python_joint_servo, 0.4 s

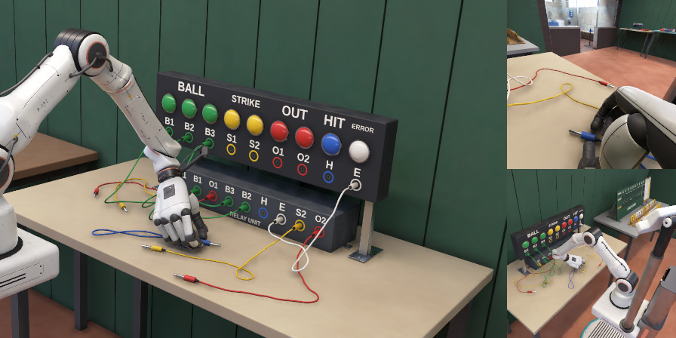R joints -3 47 93 -67 86 163, 595 -170 2, 25 -44 -86, -87 -50 0, 13, tips 24 41 154, 25 89 157, 9 62 105, -14 57 93, -30 56 84. Torso joints 523. Base. Camera -699 -1235 755, 78 55 -30, 60 -80 7
arm.servo_j([-0.044, 0.819, 1.629, -1.168, 1.499, 2.852])
arm.gripper.move(0.013)
arm.move_thumb(0.024, 0.041, 0.154)
arm.move_index(0.025, 0.089, 0.157)
arm.move_middle(0.009, 0.062, 0.105)
arm.move_ring(-0.014, 0.057, 0.093)
arm.move_little(-0.030, 0.056, 0.084)
torso.move(0.523)
base.move(0.000, 0.000, 0.000)

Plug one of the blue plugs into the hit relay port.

arm.servo_j([-0.045, 0.833, 1.624, -1.167, 1.491, 2.866])
arm.gripper.move(0.004)
arm.move_thumb(0.024, 0.046, 0.154)
arm.move_index(0.025, 0.081, 0.157)
arm.move_middle(0.008, 0.062, 0.106)
arm.move_ring(-0.014, 0.057, 0.094)
arm.move_little(-0.029, 0.056, 0.085)
